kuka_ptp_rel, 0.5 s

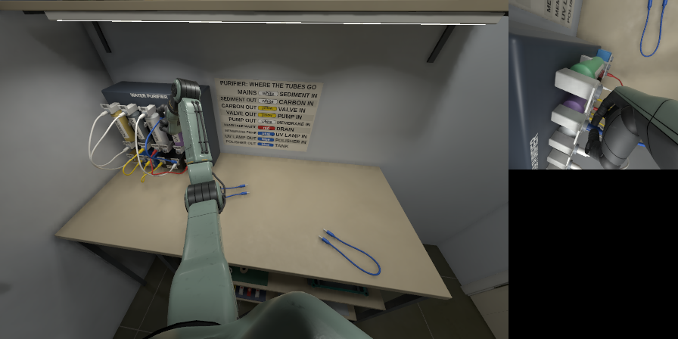R joints 39 64 71 31 -98 147, 803 -398 341, 98 15 -12, -11 -5 -99, 0, tips 21 43 128, 25 67 131, 8 54 75, -14 52 67. Torso joints 504. Base. Head -54 43. Camera 79 -68 690, 43 -59 -68, -81 -59 0

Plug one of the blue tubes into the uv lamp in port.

PTP_REL {A1 -0.07, A2 -0.42, A3 0.71, A4 -0.03, A5 -0.22, A6 0.19}
SET_thumb({thumb_x -5.1, thumb_y -27.9, thumb_z 18.0})
SET_index({index_x -5.3, index_y 26.7, index_z 20.0})
